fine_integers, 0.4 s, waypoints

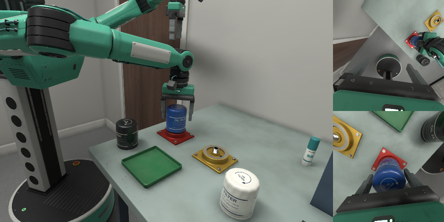R 705 -80 83, 0 0 -100, -99 -15 0, 89. L 638 119 356, 0 0 -100, 0 -100 0, 110. Camera 849 -747 396, -25 89 -40, 96 28 3
70545,-8030,8288,23803,-20471,66,8883,63811,11931,35628,-31406,-34,47,11000

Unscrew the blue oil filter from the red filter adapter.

70526,-8077,8293,12338,-28898,109,8882,63807,11964,35646,-31407,-34,28,11000
